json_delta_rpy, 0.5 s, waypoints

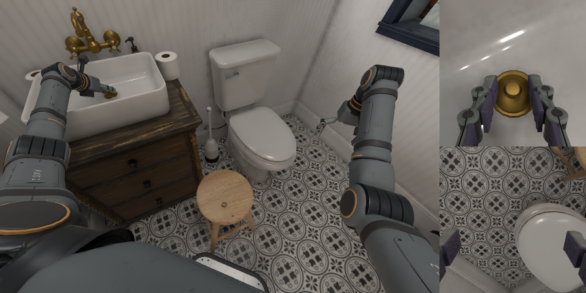R 641 -215 832, 0 0 -100, 0 100 0, 106. L 597 729 844, 67 22 -71, 31 -95 0, 34. Camera 126 28 1306, 58 21 -79, 34 -94 0

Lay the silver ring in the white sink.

{"right": {"position": {"x": -0.4, "y": -0.2, "z": 0.3}, "rotation": {"roll": 0.1, "pitch": -0.1, "yaw": 0.0}}, "left": {"position": {"x": -6.8, "y": 0.2, "z": 6.0}, "rotation": {"roll": -0.7, "pitch": 0.4, "yaw": -0.5}, "grip": 0.64}}
